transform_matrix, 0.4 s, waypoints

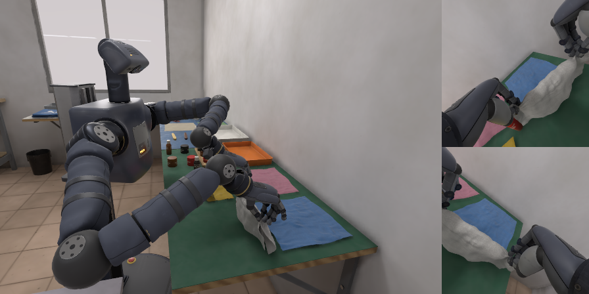R 556 -256 125, 18 10 -98, 92 34 20, 0, tips 16 32 123, 21 44 123, 4 42 123, -12 47 122, -27 84 110. L 492 -76 125, 19 2 -98, -98 -10 -19, 0, tips 11 -44 120, 22 -49 125, 4 -57 122, -13 -47 121, -28 -57 108. Base. Camera 449 -821 522, -4 94 -33, 100 5 3
right matrix: -0.355 0.918 0.176 0.556 0.934 0.343 0.099 -0.256 0.030 0.199 -0.979 0.125; gripper: 0.000; thumb: 0.016 0.032 0.123; index: 0.021 0.044 0.123; middle: 0.004 0.042 0.123; ring: -0.012 0.047 0.122; little: -0.027 0.084 0.110
left matrix: 0.106 -0.976 0.191 0.492 -0.994 -0.105 0.016 -0.076 0.004 -0.191 -0.982 0.125; gripper: 0.000; thumb: 0.011 -0.044 0.120; index: 0.022 -0.049 0.125; middle: 0.004 -0.057 0.122; ring: -0.013 -0.047 0.121; little: -0.028 -0.057 0.108
base: 0.000 0.000 0.000

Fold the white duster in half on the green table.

right matrix: -0.354 0.927 0.124 0.527 0.935 0.346 0.083 -0.267 0.034 0.146 -0.989 0.105; thumb: 0.021 0.068 0.104; index: 0.017 0.024 0.111; middle: 0.005 0.036 0.118; little: -0.027 0.085 0.110
left matrix: 0.110 -0.984 0.141 0.463 -0.994 -0.111 -0.003 -0.088 0.019 -0.139 -0.990 0.105; thumb: 0.021 -0.074 0.102; index: 0.018 -0.023 0.111; middle: 0.005 -0.053 0.120; ring: -0.013 -0.048 0.121
base: 0.000 0.000 0.001
